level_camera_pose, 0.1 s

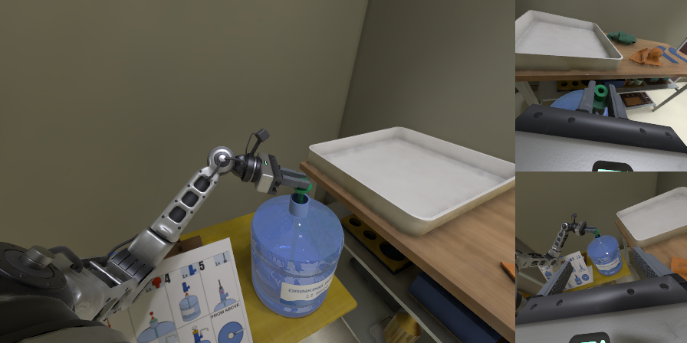R 338 113 20, -35 33 87, 93 11 34, 110. L 113 295 427, 95 30 7, 8 -1 -100, 22. Base. Head 34 32. Camera 1266, 0 53 85, 100 0 0
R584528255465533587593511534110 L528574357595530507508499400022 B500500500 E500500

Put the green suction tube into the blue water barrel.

L528577357595530507508499400017 E499500
